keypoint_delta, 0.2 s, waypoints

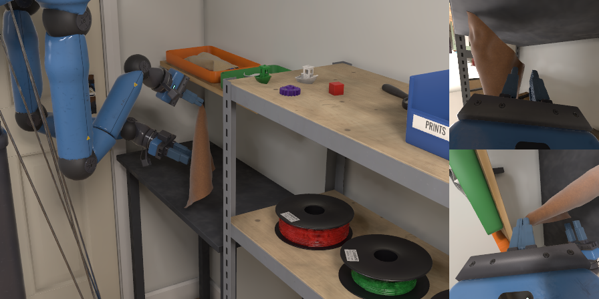R -82 554 1829, 72 56 42, -48 83 -28, 0. L -121 777 1937, 88 31 -35, 40 -11 91, 26. Base. Camera 899, 0 36 93, 100 0 0

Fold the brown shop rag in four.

R500500500498504499502496501 L509504497 B500500500
